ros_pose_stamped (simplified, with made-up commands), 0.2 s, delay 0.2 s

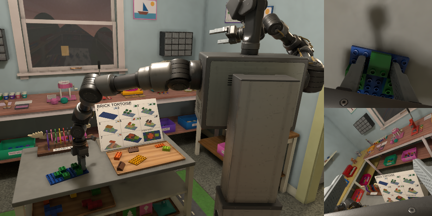R 488 35 695, 55 82 -17, 71 -56 -43, 110. L 270 744 25, 0 0 -100, -80 -60 0, 42. Base. Camera -878 341 738, 95 -2 -31, -1 -100 2
right_pose: {position: {x: 0.4881, y: 0.0353, z: 0.6951}, orientation: {x: -0.737, y: -0.199, z: -0.488, w: 0.423}}
right_gripper: {position: 0.1100}
left_pose: {position: {x: 0.2700, y: 0.7440, z: 0.0250}, orientation: {x: 0.894, y: -0.448, z: -0.001, w: 0.001}}
left_gripper: {position: 0.0416}
base: {forward: 0.0000, left: 0.0000, turn_left: 0.000}

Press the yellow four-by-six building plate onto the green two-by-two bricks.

right_pose: {position: {x: 0.4875, y: 0.0332, z: 0.6958}, orientation: {x: -0.736, y: -0.198, z: -0.488, w: 0.424}}
left_pose: {position: {x: 0.2692, y: 0.7420, z: 0.0326}, orientation: {x: 0.893, y: -0.449, z: -0.001, w: 0.002}}
left_gripper: {position: 0.0415}
